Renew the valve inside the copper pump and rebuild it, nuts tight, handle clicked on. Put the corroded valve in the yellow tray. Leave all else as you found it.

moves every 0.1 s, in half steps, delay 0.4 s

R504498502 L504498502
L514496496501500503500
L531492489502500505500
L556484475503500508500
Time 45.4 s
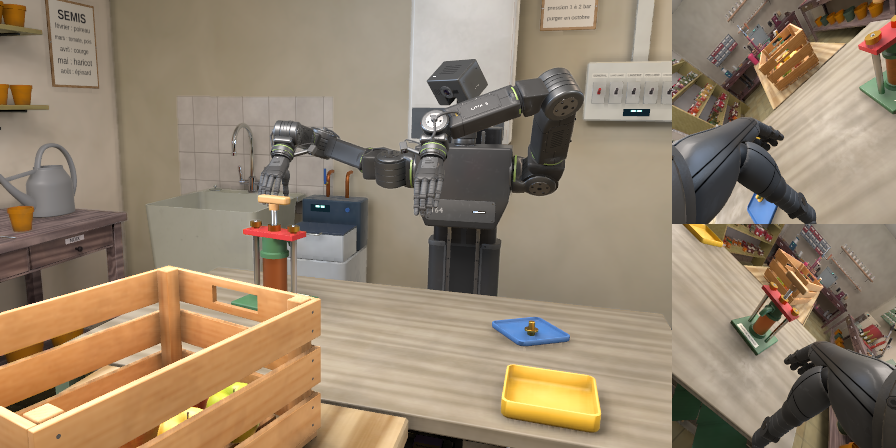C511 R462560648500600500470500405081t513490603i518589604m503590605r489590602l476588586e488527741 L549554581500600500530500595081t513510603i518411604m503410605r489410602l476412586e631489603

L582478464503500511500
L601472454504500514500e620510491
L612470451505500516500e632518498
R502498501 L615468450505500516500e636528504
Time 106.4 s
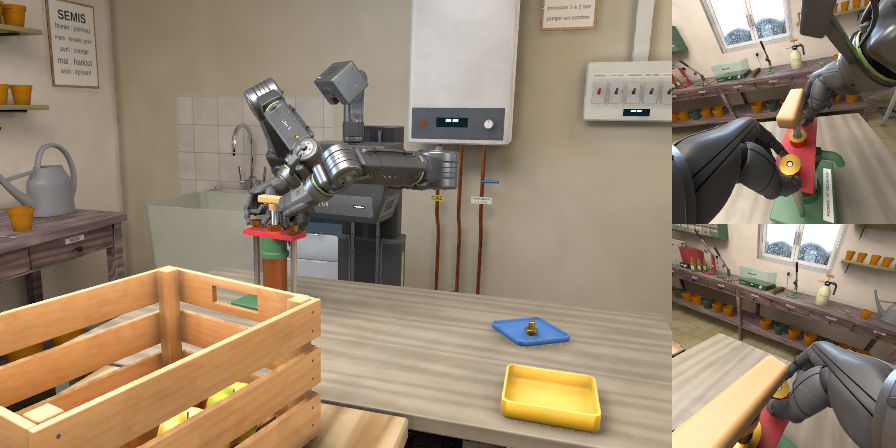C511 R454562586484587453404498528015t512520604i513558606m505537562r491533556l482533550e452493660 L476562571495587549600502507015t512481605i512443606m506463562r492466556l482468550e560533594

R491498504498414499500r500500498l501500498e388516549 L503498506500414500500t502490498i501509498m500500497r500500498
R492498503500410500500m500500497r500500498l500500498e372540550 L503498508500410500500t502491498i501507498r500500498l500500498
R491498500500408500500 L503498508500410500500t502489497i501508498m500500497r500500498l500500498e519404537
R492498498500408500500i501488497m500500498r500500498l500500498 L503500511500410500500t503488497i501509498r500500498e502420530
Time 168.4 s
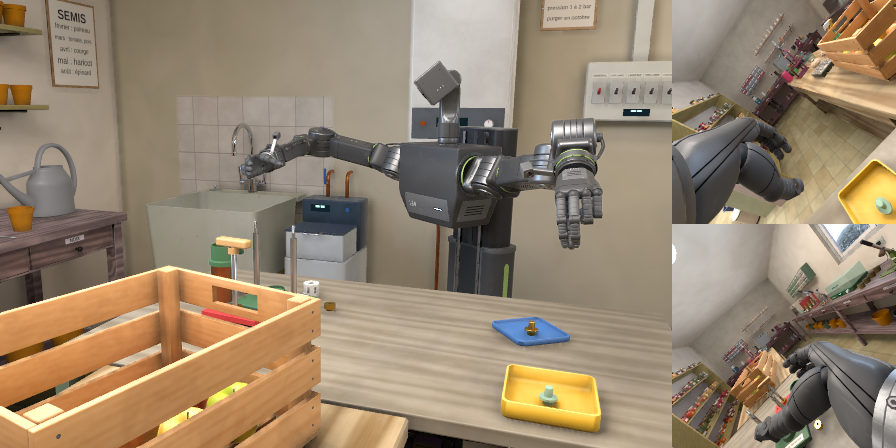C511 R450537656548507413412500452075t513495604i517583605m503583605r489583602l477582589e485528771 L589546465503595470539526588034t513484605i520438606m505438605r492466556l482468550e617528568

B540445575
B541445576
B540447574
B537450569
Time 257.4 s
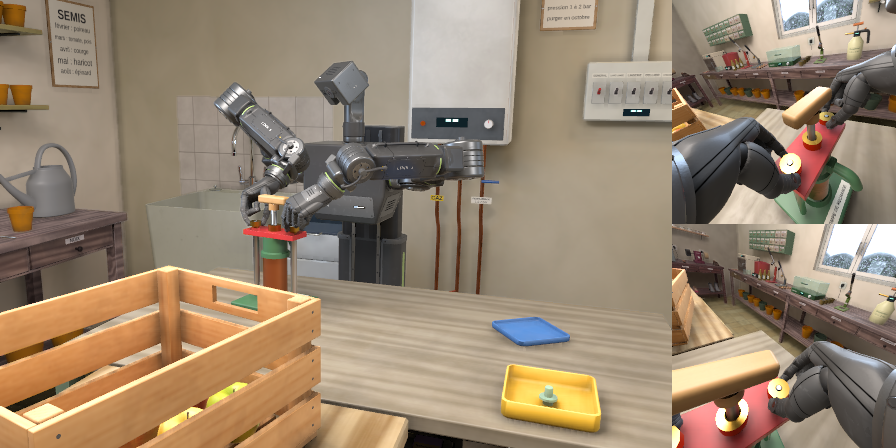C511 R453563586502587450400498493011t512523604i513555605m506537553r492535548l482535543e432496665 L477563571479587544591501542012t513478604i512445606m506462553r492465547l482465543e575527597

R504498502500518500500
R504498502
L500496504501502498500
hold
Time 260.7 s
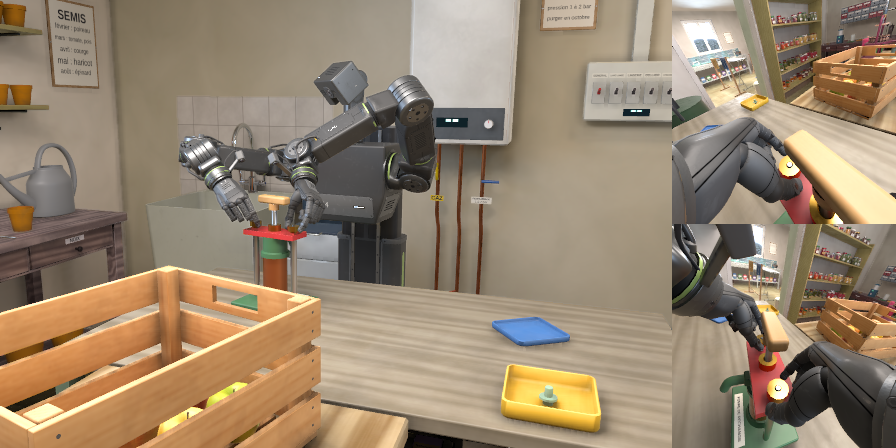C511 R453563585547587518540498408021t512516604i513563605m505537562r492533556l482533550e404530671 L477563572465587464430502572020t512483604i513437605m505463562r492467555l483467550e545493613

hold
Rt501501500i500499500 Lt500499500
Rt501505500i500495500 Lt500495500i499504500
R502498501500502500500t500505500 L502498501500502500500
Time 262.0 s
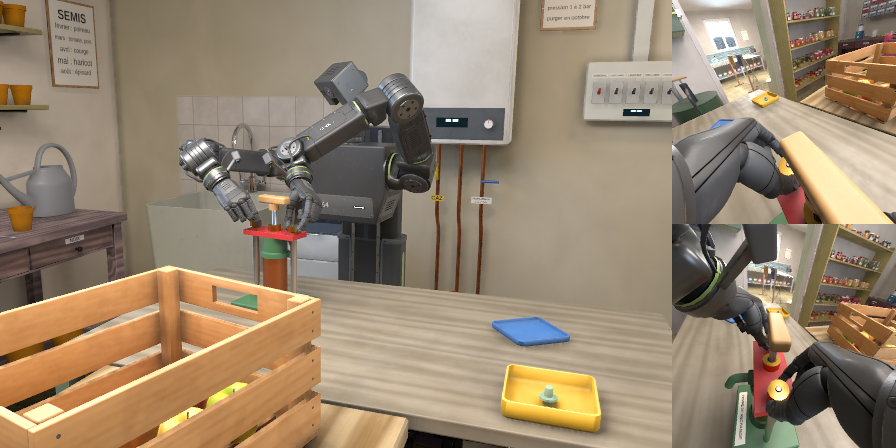C511 R453563585546586520544498410015t513519604i513556605m505537562r492533556l482533550e406532668 L477563572467587463427502569013t512479605i513444605m505463562r492467555l483467550e539492616

R504498509501590498500r500500498e534378529 L506500494499592502500t501486496i502514495m500500497
R506498510501590498500m500500497r500500498l500500498e542402511 L505498491499592502500t501489497i502515495r500500497l500500498e613574462
R506500510501592498500r500500498l500500498 L501498494499592502500t501487497m500500497l500500498e593570474
R505498507498594499500 L501498494502594501500t500487497r500500498
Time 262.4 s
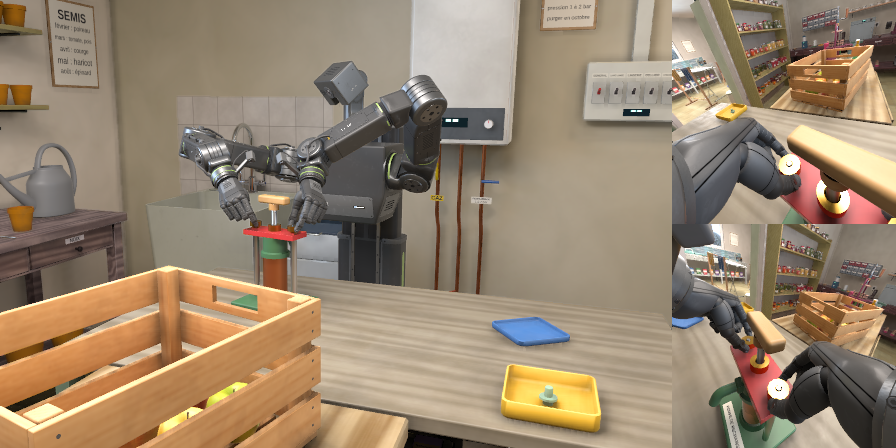C511 R453563585549587497497498400011t512522604i514554605m505537558r492534552l483533548e402519679 L477563572454587482467502594011t513477604i513444606m505463562r492467555l482467549e559497609

R506498506497596501500i502488496m500500498r500500498l500500498 L500500496502594501500m500500497r500500498l500500498
R506498506497598501500 L498498495499594502500r500500498
R508498506499598502500e584470436 L497498494499594502500
R509498505501598503500t503511497i502488496m500501498r499501499l500501499e602466432 L497498494501594503500m500500498r500500498l500499498
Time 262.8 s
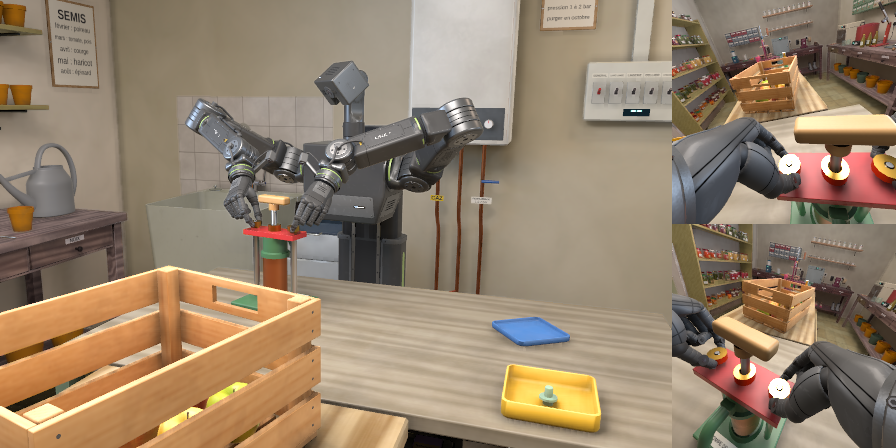C511 R453563586543587475452499412010t512523604i513555605m505537556r492533550l483533546e407506681 L477563572451587506515502599010t513477604i513445605m505463558r492467552l482467547e573506604

R510498503502598501500e609474431 L495498497503596504500
R510500503502596501500e625474435 L494498499503596504500
R510500503502592501500e634478444 L493498501503594504500t498487496m500499498r499499499l500499498
R510498503502588501500r500501499l500501499e638482453 L494498503503588504500
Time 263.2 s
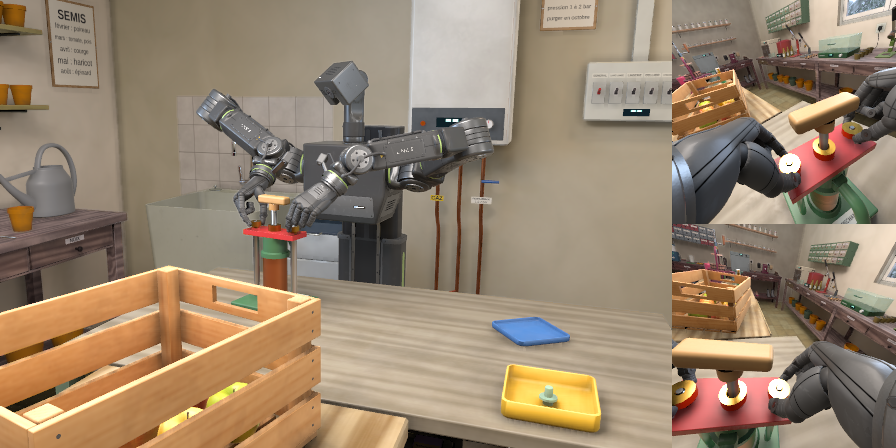C511 R453563586523586455412498452011t512523604i513555605m505537554r492533549l482533544e417500673 L477563571463588531565501576010t514477604i513445605m505463556r492467550l482467546e580516601

R508498502502574501500e625492464 L495498504504574502500
R508498502500558500500e606498475 L495498504502556501500
R506498501500534500500e569502485 L497498505502534501500t498489497r500499499
R506498501
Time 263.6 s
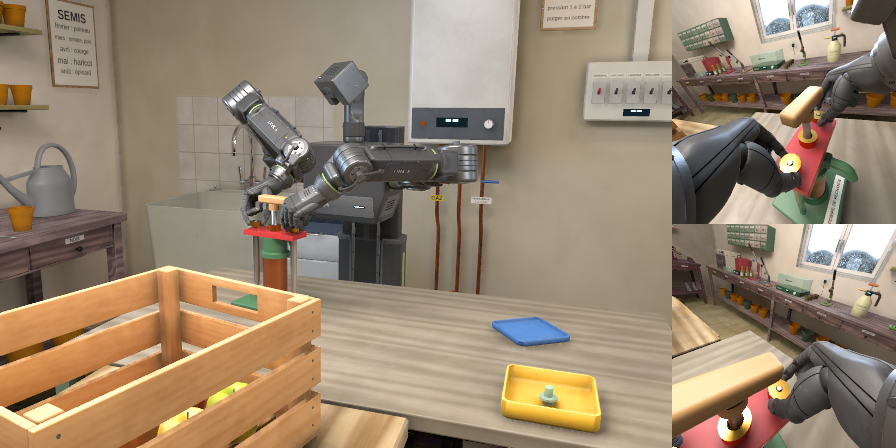C511 R453563586495587450400498506011t512522604i513554605m505538552r491534548l482534543e438495663 L477563571484587546596502529010t514476604i512445605m505463554r492466549l482465543e572530596

hold
L500498504501502498500
hold
Rt504512497i501488497r500501500
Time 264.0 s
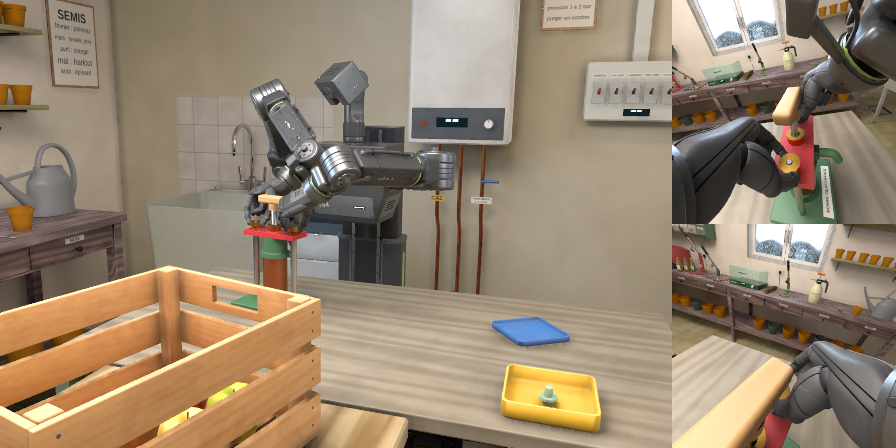C511 R453563586480587454407498537011t512522604i513555605m505538552r492535547l482535543e457493659 L477563571498587549600503498010t513476604i512444605m505462553r491465548l482465543e557534594

Rt503509498i501490498 Lt499491498i502512497r500499500
Rt501503499i500496499 Lt500497499i501505499
Rt500499500i501500500r500499500 Lt500501500i500499500r500501500
R501498503500496500500t500498500i501501500r500499500 L500498504501496498500i500499500r500501500
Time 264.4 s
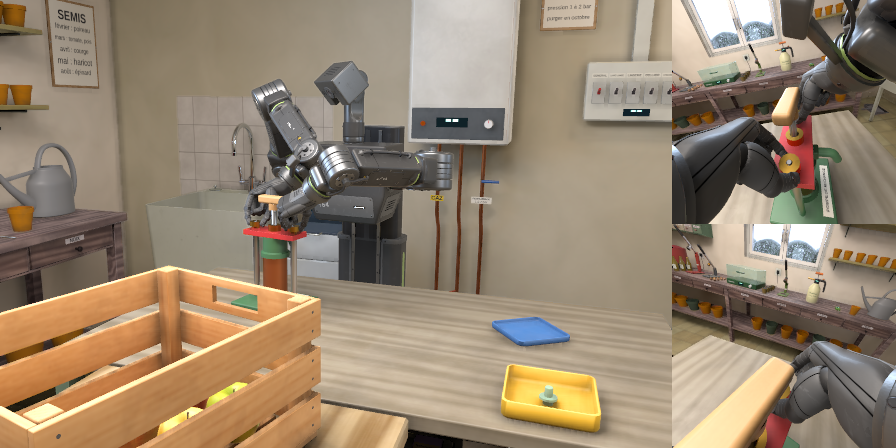C511 R454563586479587454407498538011t512523604i513555605m505538552r492535547l482535543e458493658 L477563571499587549600503497010t513476604i512444605m505462553r492465547l482465543e557534594

R501500503500490500500t500498500i501501500e484502501 L500498504501490498500t500502500i500499500
R498500504500480500500t500497500i500501499e466500505 L502498505501478498500t500503500i500498500
R497500505500468500500t500496500i500502499e447500510 L502498505502468501500t500506500i500496500m500500501r500500501l500500501
R495498504500450500500e428496521 L503498504500450500500i500495499m500501504r500500503l500501503e565482505
R494498503500434500500e412496533 L504498505500434500500i500497500m500502506r500501503
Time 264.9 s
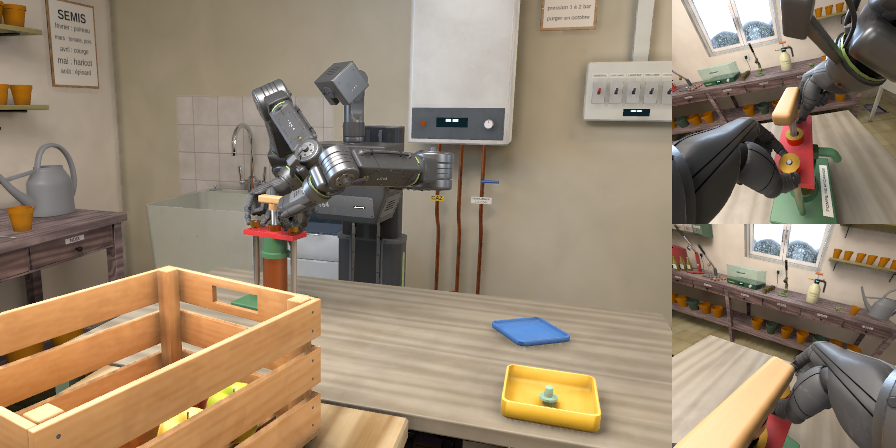C511 R454563586480587454407498537014t512522604i513558605m505538552r492535547l482535543e457493659 L477563571499587549600502498012t513477604i512442606m505462553r492465548l482465543e558533594

R494498503500420500500e396500542 L506496506500420500500i500499500m500501506r500501506l501502505
R494498503501410498500t500499500m500499502r500500501l500500501e369524546 L505496507500410500500m500500505l500500503
R492498503498406499500i500501501m500499505r500500503l500499504e358542550 L505496507499406502500
R490498502498406499500m500498506r500499503 L503498508499406502500m500500502l500500501
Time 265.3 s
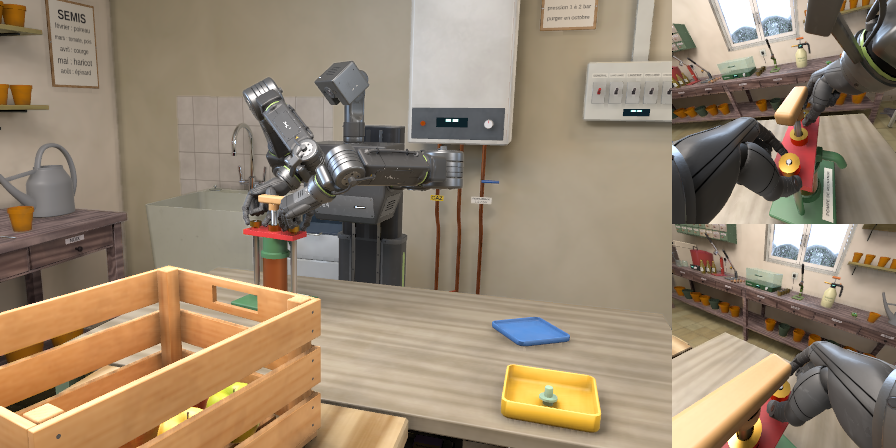C511 R454563586488587452402497521018t512519604i513560605m505538552r492535547l482535543e450492661 L477563571491587549599502515019t513482604i512438605m505463554r492466549l482465544e564532594

R489500499498408499500t501499501m500499506r500499505 L503498511499410502500r500500501l501501502
R494498499498410499500i500501500m500500505l501498503 L505498512502412501500m500500501e487424529
R494498499498410499500r500500504l501499503 L503498511502410501500l500500501e480474508
R495500497501408498500m500501502e434554535 L502496505499406502500l500500501e465498493
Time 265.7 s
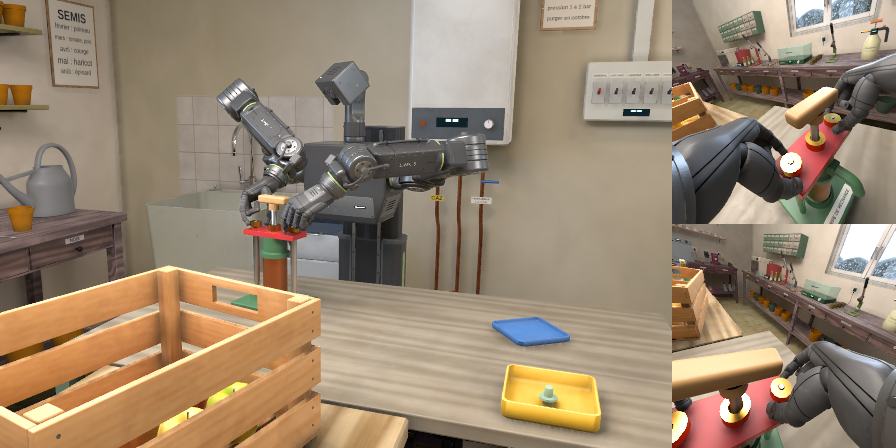C511 R454563586513587453405498470019t512518604i513561605m505537554r492535548l482534544e429494669 L477563571469587538578501562020t513483604i512437605m505464561r492467554l482466548e578522599

R496500495501408498500r500500502 L500496504497404501500
R495498493498408499500m500500501l500500501 L498496504497406501500
R495496493496408498500 L496498507498406499500e399460508
R496496491496408498500 L497498510500406500500e380448522
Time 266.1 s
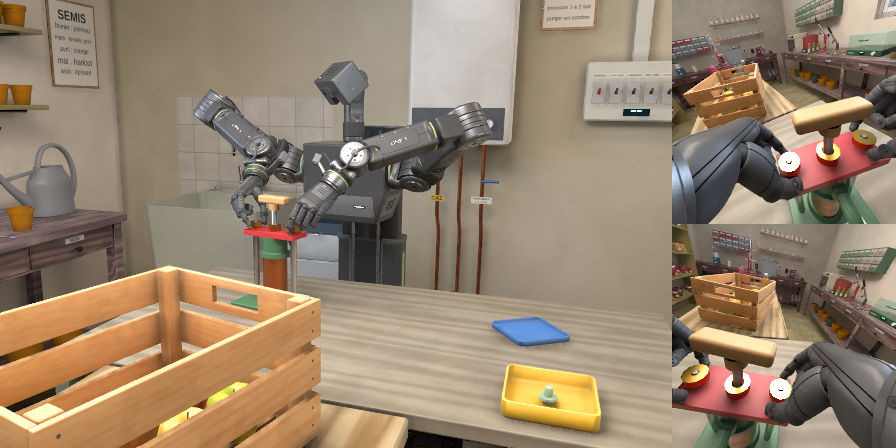C511 R454563586538587469439498420020t513516605i513562605m505536561r492534554l482532549e410503679 L478563572453587514530501595020t513483604i512437605m505464562r492467555l482467550e577509604

R499498493499408497500 L497498510500406500500e366434544
R502498496499410497500 L498498508498410499500e364440557
R505498498499422497500 L499498506499422497500e379458554
R507498499497438496500 L498496508499438497500e401476545
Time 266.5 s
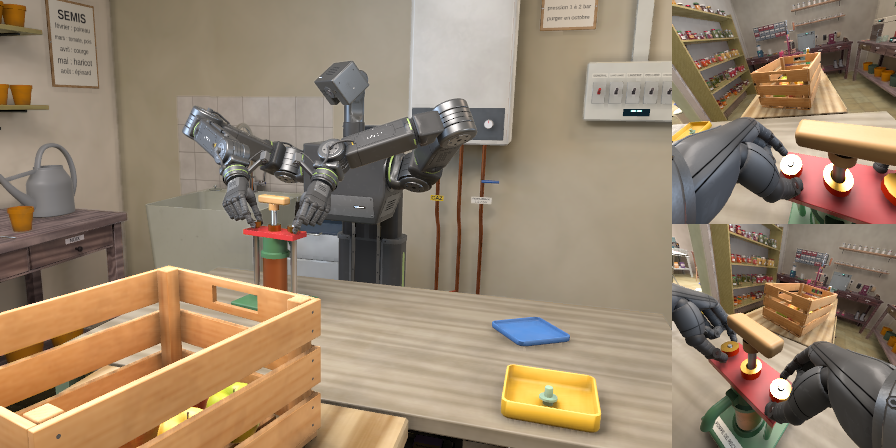C511 R453563585548587494490498401020t513516605i513562605m505536562r492534555l482532550e402519679 L477563572452587486475502597020t513483604i512437605m505464562r492467555l482467550e562502605

R506498501498460499500 L499498506501458498500e432488530
R506498501498478499500
R504498502
L501498503500498500500
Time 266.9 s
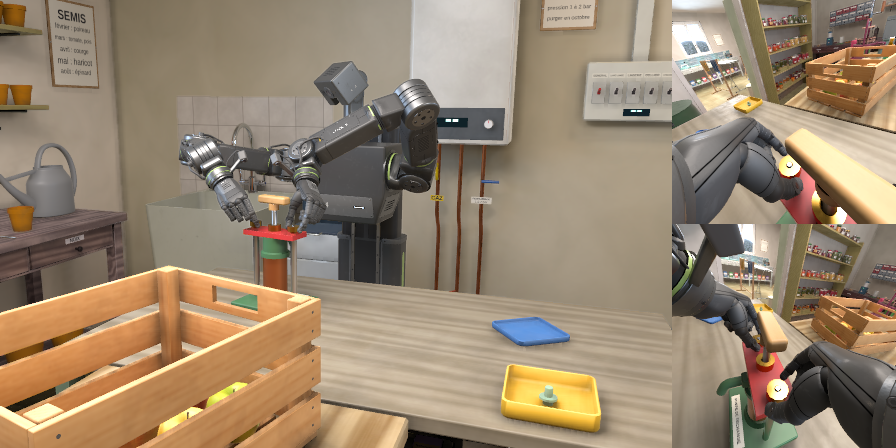C511 R453563585547587516535499406020t513516605i513562605m505536562r492534555l482532550e404530671 L477563572463586466435502576020t513483604i512437605m505464562r492467555l482467550e546495612

hold
Rt500502500 Li500501500
Rt500506500i500495500 Lt500496500i500505500
Le494498506
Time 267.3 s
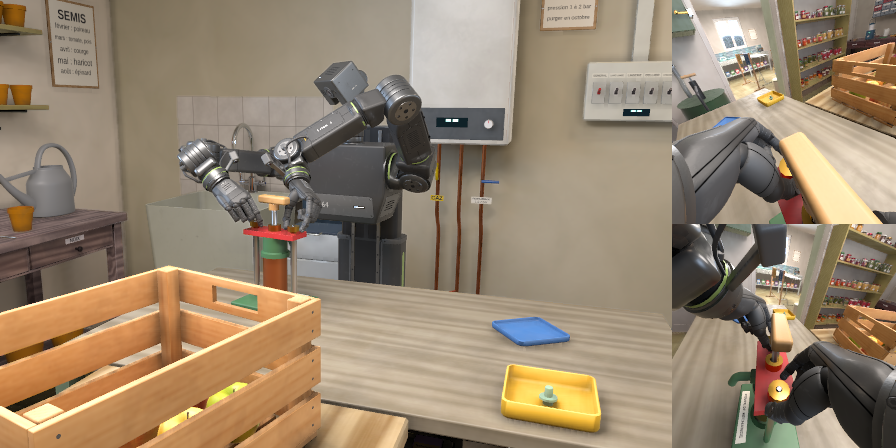C511 R453563585544586524552497414020t513516605i513562605m505536562r492534555l482532550e407533667 L477563572471587460422502562020t513483604i512437605m505464562r492467555l482467550e538493616

R502498501501502503500t500506500 Li500505500
Rt500500499i500495500 L504498502500502500500t499496500i500506500
R502498501500504500500t500500499i500495500 L504498500500504500500
R502500501500508500500t500503499i500499500 L504500500500508500500t500497500i500501500
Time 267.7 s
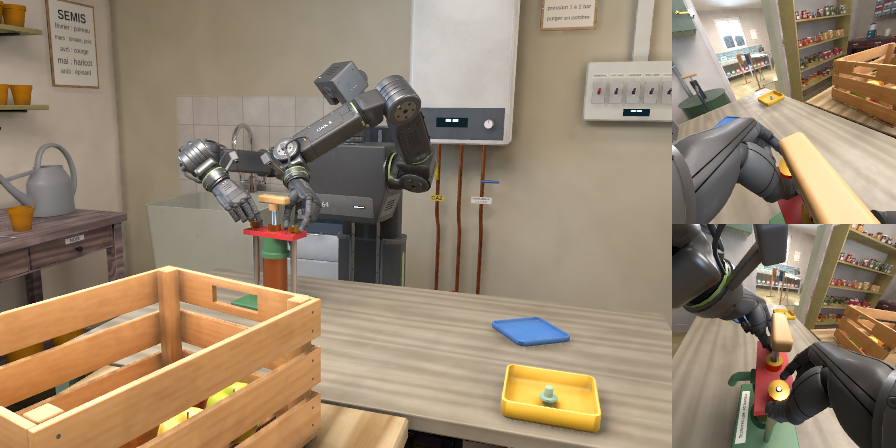C511 R453563585544586524552497414018t513518605i513562605m505536562r492534555l482532550e407533667 L477563572471587460422502562019t513483604i512438605m505464562r492467555l482467550e538493616

R501500503500516500500t500509499i500496499m500500499 L503500499500516500500i501504499
R502498505500526500500t501515497i501491497m500500498r500500498l500501498 L503500499500526500500t501492498i501508498m500500499r500499499l500500499
R502498505500544500500t501515497i501489497m500500497l501500498 L505498498500544500500t501487496i502513496m500500497r500500497l500500498e548492491
R502500505500562500500t501509498i501493498r500500497 L506500497500562500500t501487496i502514496l501500498
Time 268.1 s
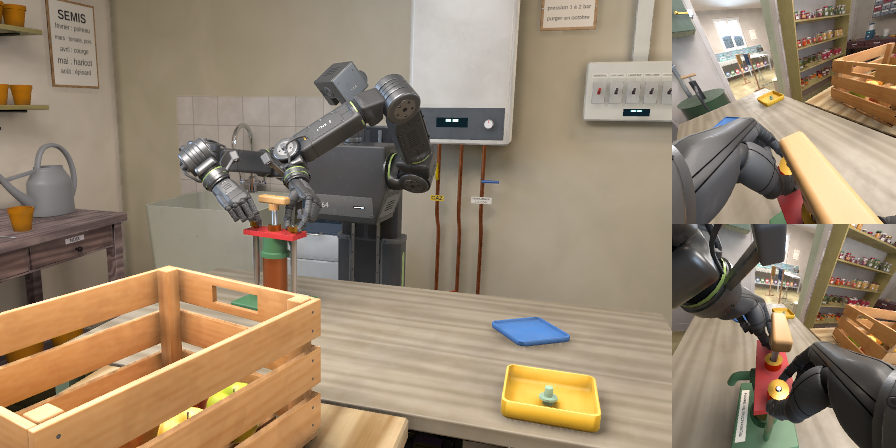C511 R453563585544587524551498414015t513519605i513557606m505536562r492534555l482532550e407533667 L477563572470587460422502563012t512479604i512444606m505464562r492467555l482467550e538492617

R502498505499578502500m500500497l501500498 L506498497502578501500t500487497i502514496m500500497r500500498l501500498e606524459
R503498508500586500500t501510498r500500498 L506500497502586501500m500500497r500500498l501500498e632564434
R503498506498590499500t501511498i501492498m500500497r500500498l500500498 L506498494501590503500r500500498e638590431
R504500509501588498500t501513497i501491498r500500498l500500498e539388521 L506498494499590502500m500500497r500500498l500500498e623582452
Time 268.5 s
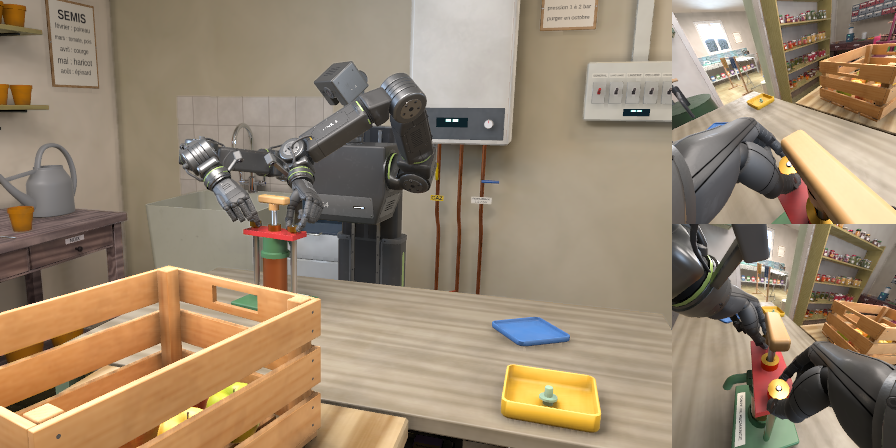C511 R453563585547587517538498407013t512521605i513556605m505536561r492534554l482533548e404531671 L477563572465587465432502573010t513477604i513445605m505464561r492466554l482467549e542491616

R504500509500588500500t501516496i501489497m500500497r500500498e545414501 L504498493499590502500e599562475
R504500509500592500500r500500498l500501498e545444483 L503500495499590502500m500500497r500500498l500500498e580560481
R503498506497596501500t501514496i501488496m500500498r500501498e552458466 L500500496502592501500
R506498506497596501500i501487496m500501498 L500500496501594503500e543566479
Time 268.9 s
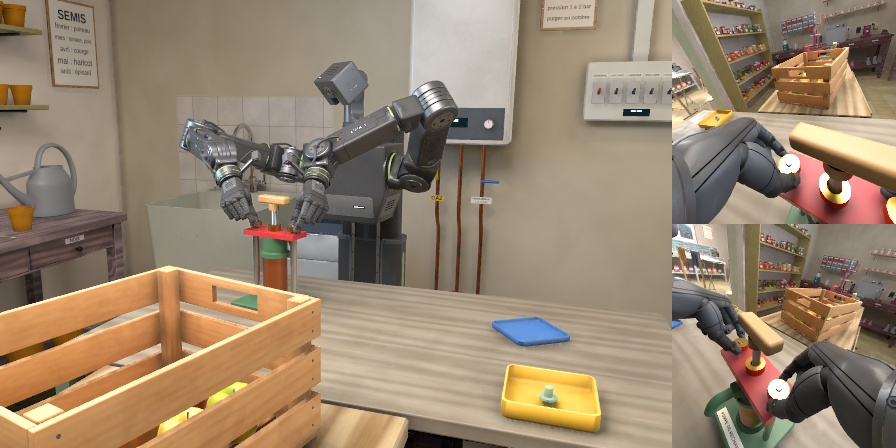C511 R453563585549587493489498401013t513521605i513556605m505537557r492534551l483533546e403516680 L477563572453587486475502597010t513476604i512445605m506463557r492467551l483467547e562499607

R507498504499596502500l500501499 L498498495501596503500m500499499r500499498l500499498
R507498504500598500500e592468433 L497498494499594502500
R507498504500598500500r499501499e604472431 L496498495501596503500
R507498504501598503500e615476432 L495500497501596503500
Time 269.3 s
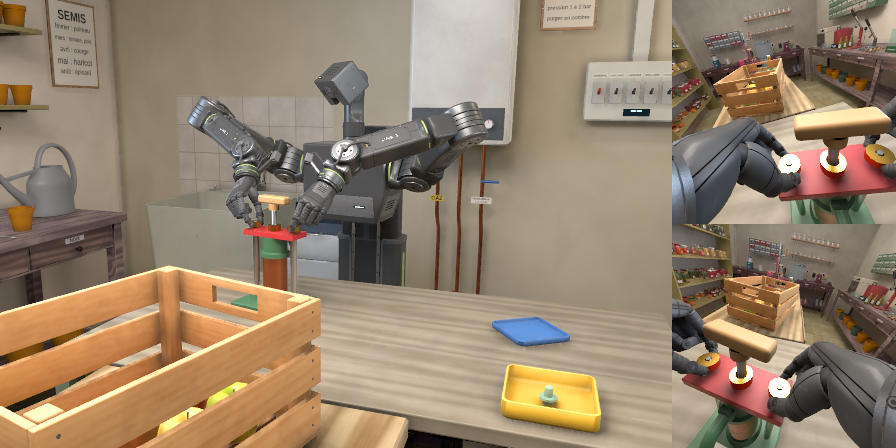C511 R453563586537587466434498424011t513523604i513556605m505537554r492534549l482534544e413502677 L477563572454587516535501594009t514476604i512445606m506463554r492467549l482467545e579511603

R510500503502594501500e631476440 L496500500503596504500t499488496m500500499r499499500l500499500
R510500503502590501500e636482448 L495498502503592504500
R508498502502582501500e633488457 L495498504504582502500
R508498502502566501500e616496469 L495498504504566502500
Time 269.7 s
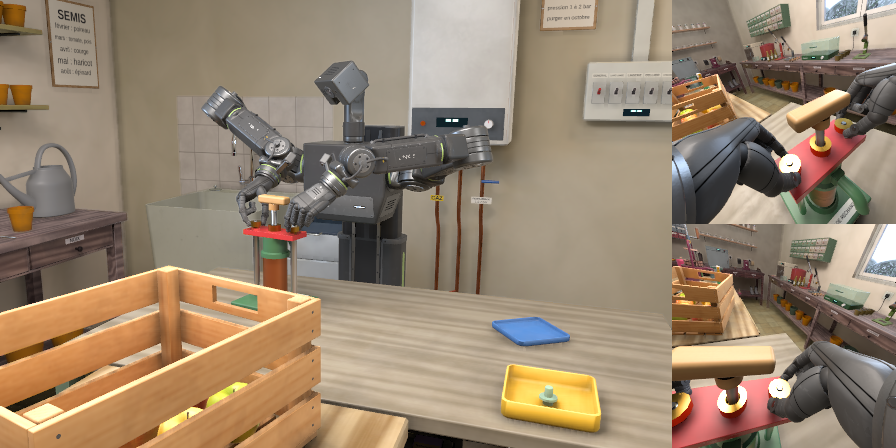C511 R453563586513586451404498472012t513522604i512556605m505538553r492535548l482534543e429497667 L477563571470588538580501560010t514476605i512445606m506463553r492466547l482466543e577526597

R506498501502546501500e588500479 L497498505502546501500t498489497r500499499
R505498503500524500500
Rt501509498i502492498r500501499l500501499
Rt501505499i501495499r500501500
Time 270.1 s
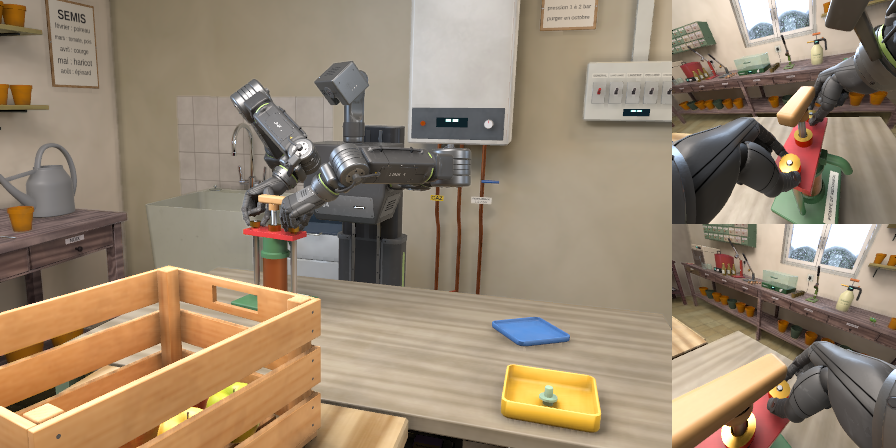C511 R453563586489587451402498518012t513522604i513555605m505538553r491535548l482535543e446494661 L477563571490587548598502518010t514476604i512444606m506463552r491465548l482465543e565532594

Rm500500501l500500501
Rr500500501
Rt500503499i500497499l500500501 Lt500494499i502509498
Rt500501500i500499500m500500499r500500499l500500499 Lt500499500i500501500
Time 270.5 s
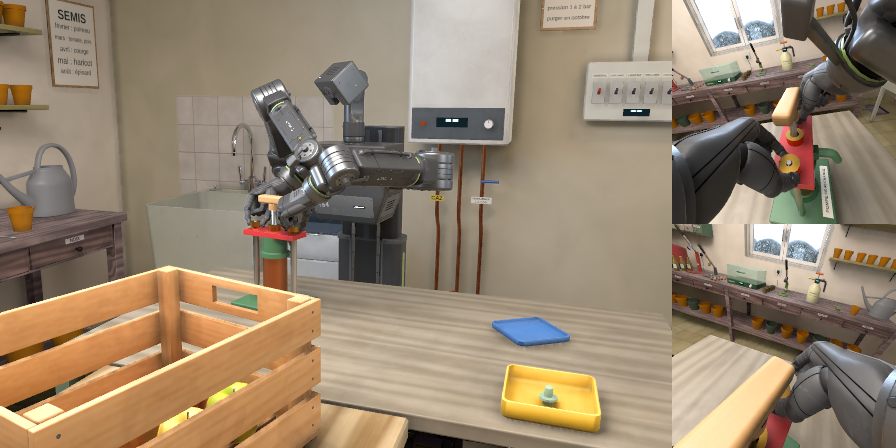C511 R454563586480587454407498538012t513523604i513556605m505538553r491535547l482535543e457493658 L476563571499587549600503498010t513476604i512444606m506463552r491464547l482465543e557534594

R501498503500498500500t500499500i500501500m500500499r500500499 L501498503501498498500t500501500i500499500
R501498503500494500500t500498500l500500499 L503498504501494498500t500502500i500499500
R498500504500486500500t500497500i500501500e478500504 L503500504500486500500t500502500i500499500
R498500504500474500500t500497500i500502500e460500508 L503500504500474500500t500503500i500498500e536492501
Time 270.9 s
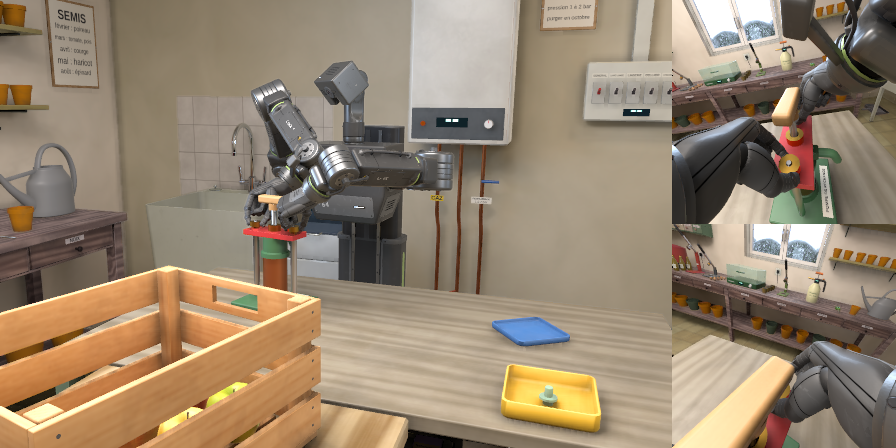C511 R454563586480587455407498538013t513522604i513557605m505537554r491536548l482535544e457493658 L476563571499587549600502498010t513476604i513444606m506463552r491464547l482465543e557534594

R495500504500458500500t500496500i500503500e433500515 L503500504500460500500t500506500i500495499m500501503r500501502l500501502
R494498503500442500500m500499503r500500501l501499502 L503498504500442500500i500495499m500501505r500502505l500501503
R493498505500426500500m500499506r500499503l501499503e404496540 L504498505500426500500i500497499r500500504l500501502
R494498503500414500500m500499506r500497504l501498505e384510545 L505496507500414500500m500500505r500500503l501501504e583452523
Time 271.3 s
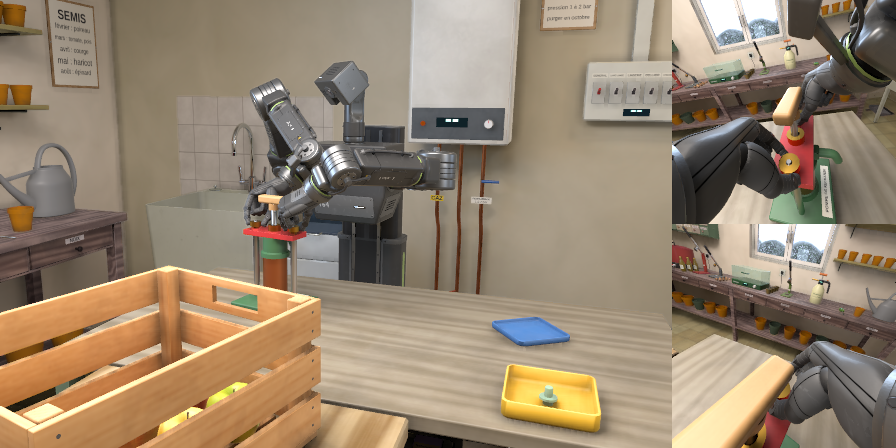C511 R454563586482587454406498533016t513520604i513559605m505537553r491536547l481535543e456493659 L477563571497587549600502503014t513478604i512441606m506463552r491464547l482465543e559533594

R494498503498408499500m500500505r500499505e361534549 L507496508500408500500i500501500m500500505r500500502e567430531
R490498502498406499500m500500504e361546553 L504496509499406502500l501501503e541404538
R490498502498406499500r500501503 L502498510499406502500m500500503r500500502e512390542
R491498500498408499500r500500502l500500501 L503498511501408503500l500500502e497412535
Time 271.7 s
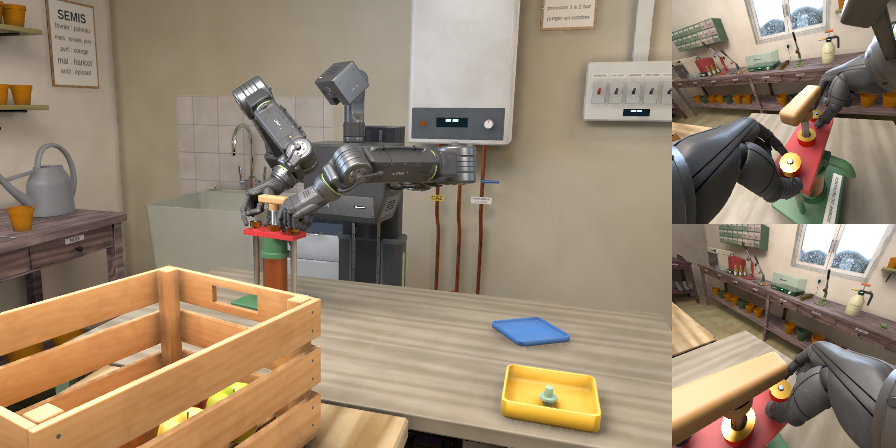C511 R454563586499587451400497498020t513517604i513562605m505536557r492535549l482534545e444491663 L477563571480587545593501538020t513483604i512436605m506464557r491465551l482466546e570530595

R494498499498408499500r500500502l500500501 L505498512502408501500r500500502e482450517
R496498495500406500500l500500501e429552540 L503496508499406502500
R497500494501406498500l500500502e436564527 L500496504497404501500
R495498493499408497500 L498494504497406501500r500501501
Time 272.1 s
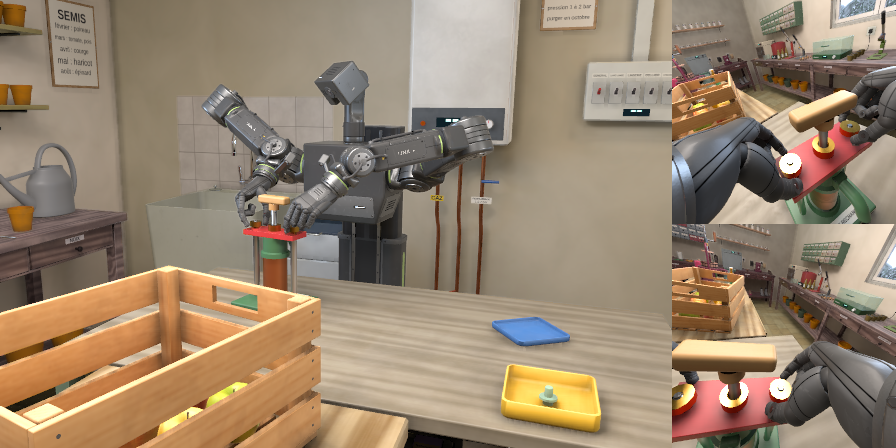C511 R453563586526587458417498445020t513517604i513562605m505536562r492534554l482533548e422497672 L477563571459587527558502581020t513484604i512437605m506464562r492466553l482467549e579515601

R493496492497410496500 L496496507499406502500
R495496493496408498500 L498498508500406500500e391462513
R499498493498406499500 L497500510500406500500e373450530
R500498496499408497500 L498500508499408497500e363442550
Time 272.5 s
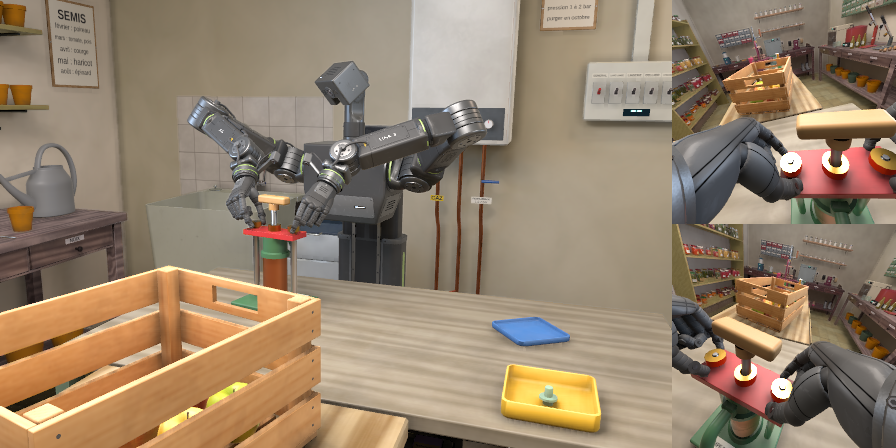C511 R454563586545587482465499406020t513517604i513562605m505536562r492534555l482533550e407508680 L478563572450587499500502600020t513484604i512437605m506464562r492466555l482467550e572505604

R504498497499416497500 L498498508499416497500e368450557
R504498500497432496500 L498496508499430497500e393470548
R506498501498450499500 L498496508500450500500e421486533
R506498501498472499500 L500500504500472500500e454498519
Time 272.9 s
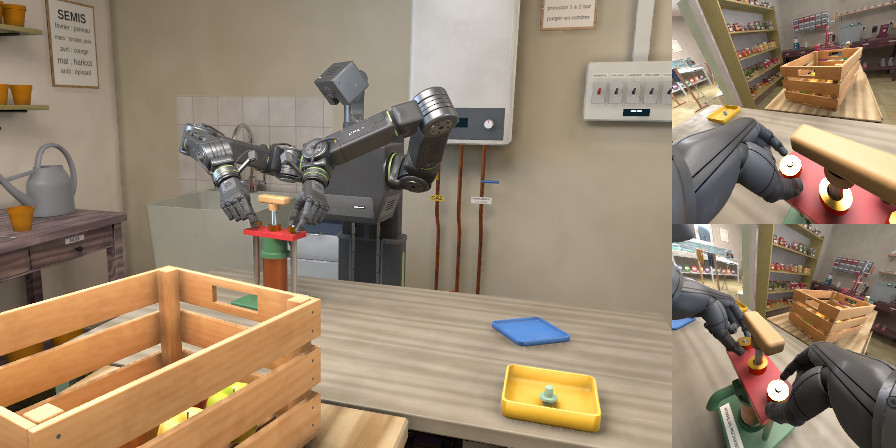C511 R453563585549587505512499401020t513517604i513562605m505536562r492534555l482533550e402522677 L477563572456586476454501589020t513484604i512437605m506464562r492467556l482467550e559500606

hold
hold
L503498504
hold
